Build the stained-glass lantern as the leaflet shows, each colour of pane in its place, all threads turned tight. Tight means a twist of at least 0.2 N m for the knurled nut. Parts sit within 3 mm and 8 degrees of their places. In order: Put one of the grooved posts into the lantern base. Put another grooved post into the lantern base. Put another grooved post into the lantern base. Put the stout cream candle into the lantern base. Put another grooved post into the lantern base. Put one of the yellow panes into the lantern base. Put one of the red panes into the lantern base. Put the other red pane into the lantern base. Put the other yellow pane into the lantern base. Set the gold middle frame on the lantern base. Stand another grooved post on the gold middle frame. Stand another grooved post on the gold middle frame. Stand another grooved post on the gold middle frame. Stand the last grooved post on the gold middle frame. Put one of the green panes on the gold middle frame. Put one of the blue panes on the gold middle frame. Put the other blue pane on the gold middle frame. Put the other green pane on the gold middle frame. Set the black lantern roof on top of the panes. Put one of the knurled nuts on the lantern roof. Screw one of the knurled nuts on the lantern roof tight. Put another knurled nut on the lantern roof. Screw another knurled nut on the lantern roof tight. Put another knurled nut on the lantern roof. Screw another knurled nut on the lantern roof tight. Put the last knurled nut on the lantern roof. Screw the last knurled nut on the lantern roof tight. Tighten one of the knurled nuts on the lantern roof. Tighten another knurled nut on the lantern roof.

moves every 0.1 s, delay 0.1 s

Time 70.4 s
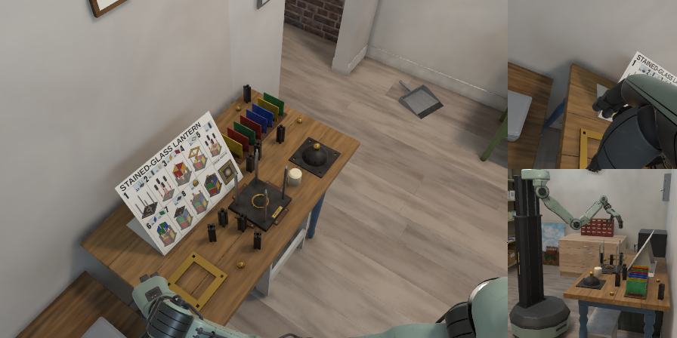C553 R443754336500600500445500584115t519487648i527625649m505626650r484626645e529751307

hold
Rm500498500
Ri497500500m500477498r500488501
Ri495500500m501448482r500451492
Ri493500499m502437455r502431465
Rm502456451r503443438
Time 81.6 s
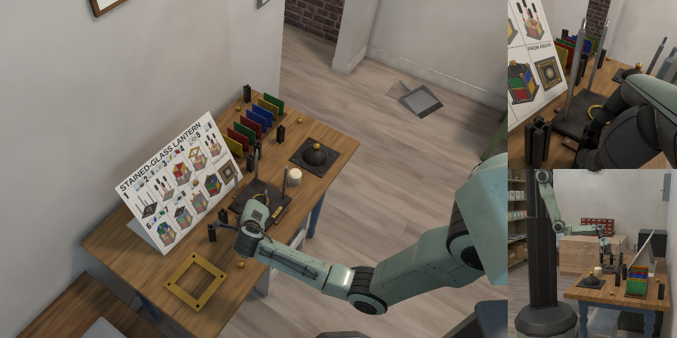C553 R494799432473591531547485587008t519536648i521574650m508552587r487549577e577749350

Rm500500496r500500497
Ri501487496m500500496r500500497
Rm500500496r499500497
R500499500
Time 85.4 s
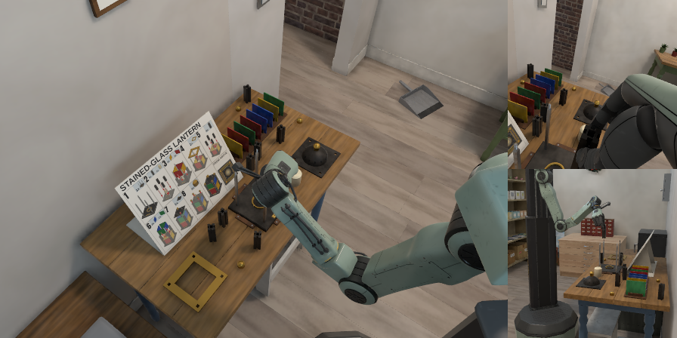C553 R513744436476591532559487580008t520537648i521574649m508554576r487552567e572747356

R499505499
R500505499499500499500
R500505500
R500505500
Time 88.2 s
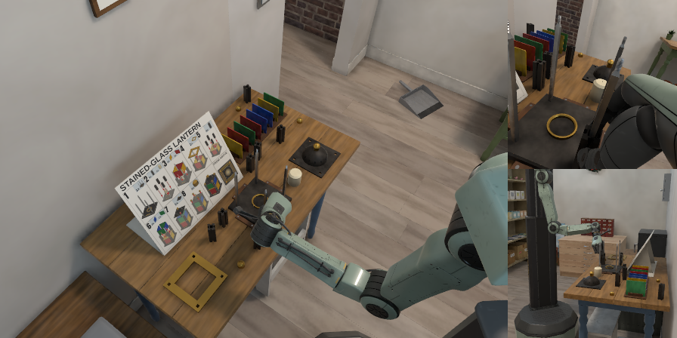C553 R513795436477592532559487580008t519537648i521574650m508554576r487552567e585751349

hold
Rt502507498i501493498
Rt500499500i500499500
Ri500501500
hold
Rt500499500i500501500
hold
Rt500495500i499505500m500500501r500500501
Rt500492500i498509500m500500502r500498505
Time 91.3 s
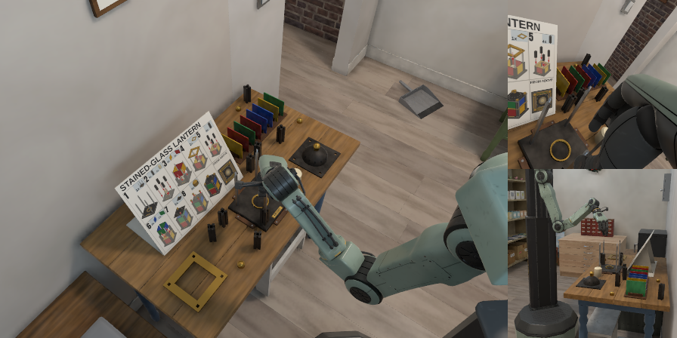C553 R508752434488599510505491599023t520527648i520586650m508553590r487548579e577748357

R460490492499484493500
R460492503499484493500
R463493517499483493500
R469498524500483493500
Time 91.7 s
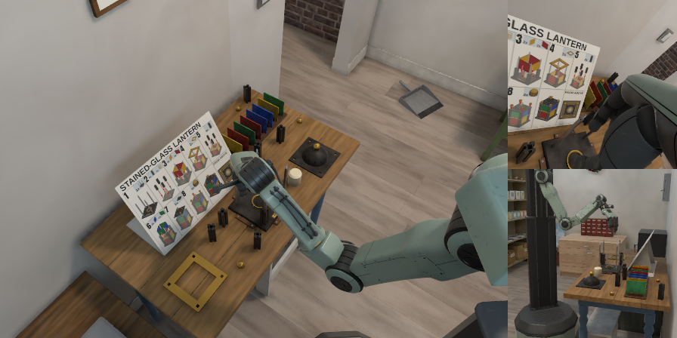C553 R490748432498600506479494598023t520527648i520586650m508553590r487548579e564743362

R475507524502484493500
R483520518502484494500
R491533510503483495500
R496543504504483495500
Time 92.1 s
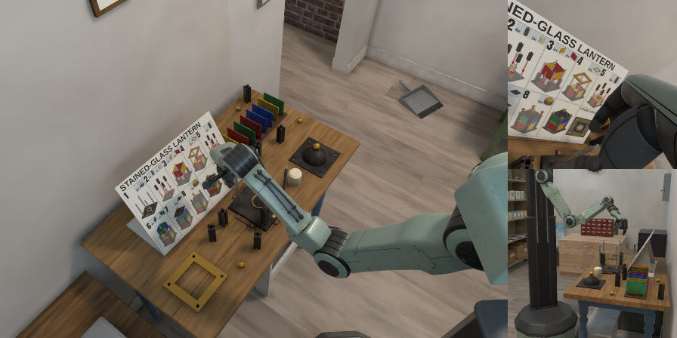C553 R481753441509599509454496589023t520527648i520586650m508553590r487548579e556737369

R499549501504484494500
R500550500504484494500
R501549499504484495500
R501543499503486496500
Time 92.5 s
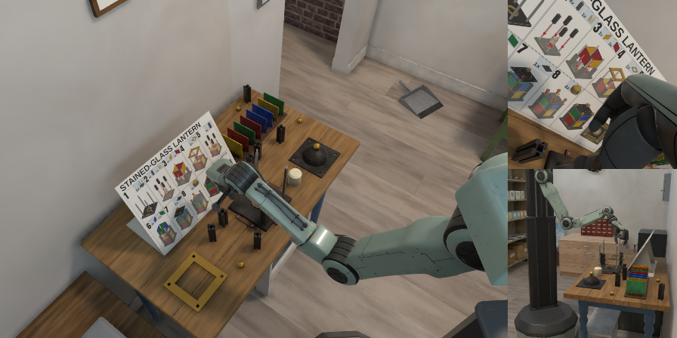C553 R480774442516597517433498574023t520527648i520586650m508553590r487548579e562741366

R502536499502489496500
R502527499502492497500
R501517500502495499500
R500509500501497500500
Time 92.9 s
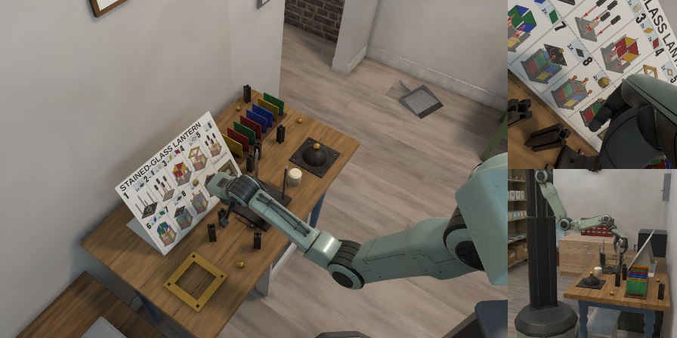C553 R480788442519596523422500563023t520527648i520586650m508553590r487548579e566743365

hold
hold
hold
R499502498
R496506495
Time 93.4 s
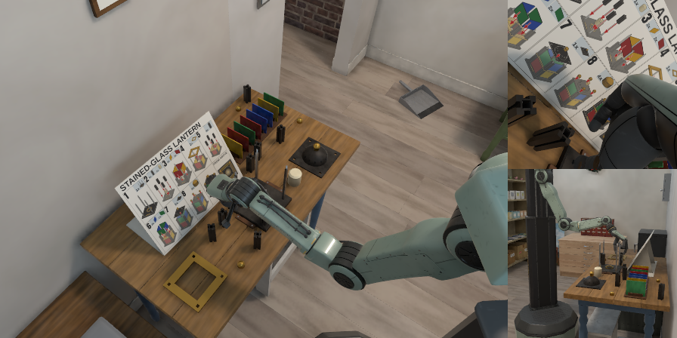C553 R480789442518595524421500561023t520527648i520586650m508553590r487548579e566743364

R492511490
R490514487499501500500
R492516490
R495516494
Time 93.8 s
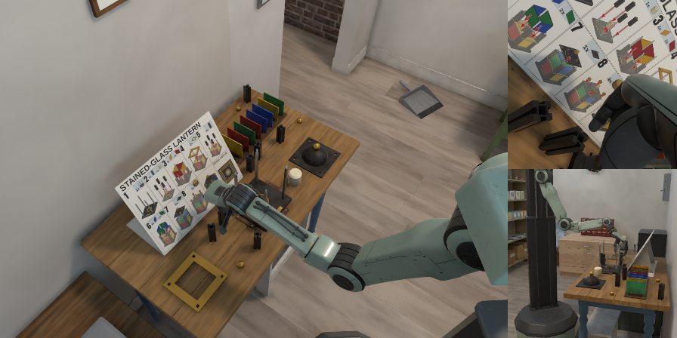C553 R477794438518596523422500562023t520527648i520586650m508553590r487548579e565743363

R498512497
R499508499
R500504500500500500500
hold
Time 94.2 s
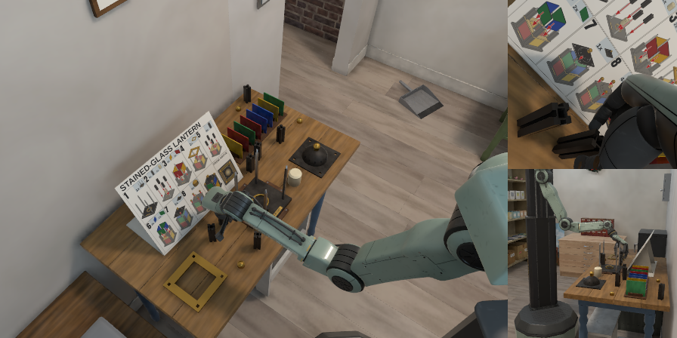C553 R476799436518596523422500562023t520527648i520586650m508553590r487548579e565743362

hold
Rt500502500i500497500
Rt500506500i500494500
Rt500509500i501491500
Rt500510500i501489500
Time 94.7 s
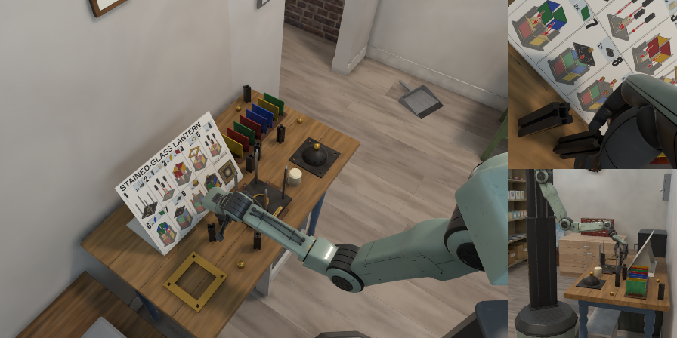C553 R476799436518596523422500562020t520529648i520583650m508553590r487548579e565743362

Rt500509500i501489500
Ri500499500
Rt500503499i500496498m500500499r500500499
Rt501508497i502490496m500499496r500500496
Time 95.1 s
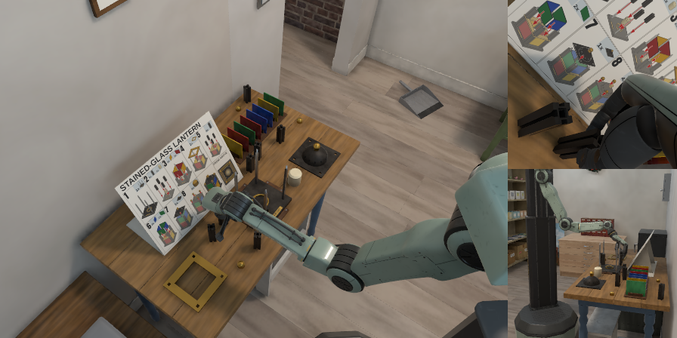C553 R476799436518596523422500562009t519536649i521576651m508553590r487548579e565743362

Rt501512496i502485495
R500500500m500500496r500500496
Rt501514496i502486496m500500496r500500497
Rm500500496r500500497
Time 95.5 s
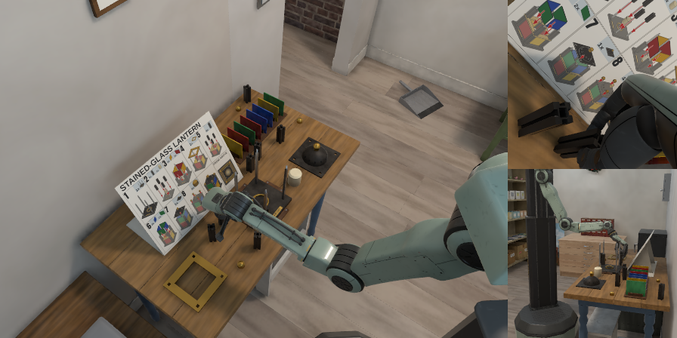C553 R476800436518596523422500562008t519537648i521574650m508552586r487549575e565743362

Rt502514496m500500496r500501497
Rm500500496r500501497
hold
Rt501507498i501493498m500500499
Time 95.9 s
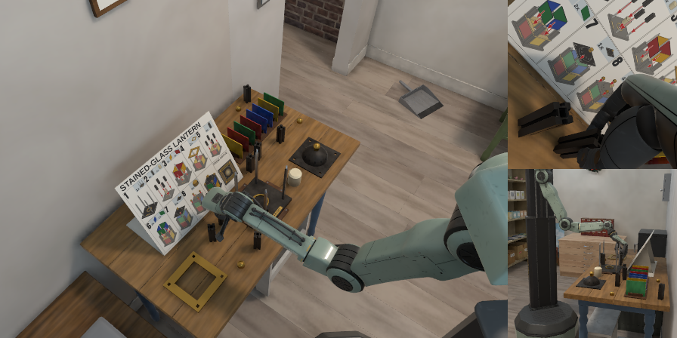C553 R476800436518596523422500562007t519537648i521574650m508552580r487549571e565743362

Rt499500500i500499500m500500502r500499502
Rt500499500i500501500
Rr500500501
Rt500499500i500501500
hold
Rt500495500i499505500m500500501r500500501
Rt500492500i499509500m500500503r500499504
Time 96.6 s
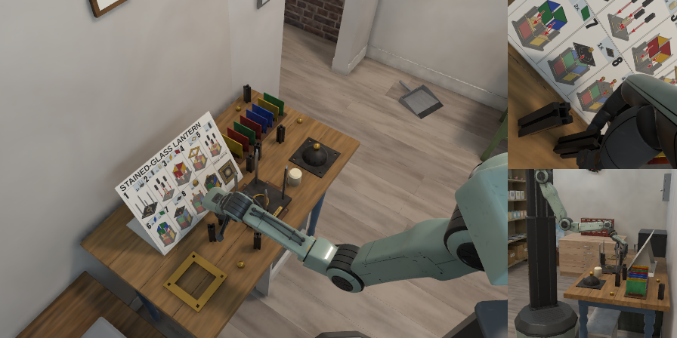C553 R476800436518596523422500562011t519534648i521577650m508552581r487549572e565743362

Rr500499506
Rm500500503r500500505
Rm500500503r500500503
Rr500500502
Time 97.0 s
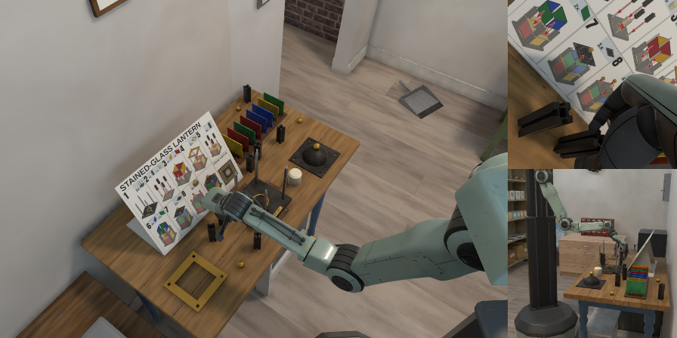C553 R476800436518596523422500562023t519527648i520585650m508552584r487548578e565743362

Rm499500503
hold
Rm500500503
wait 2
R500496500499502502500
R501492500498505504500
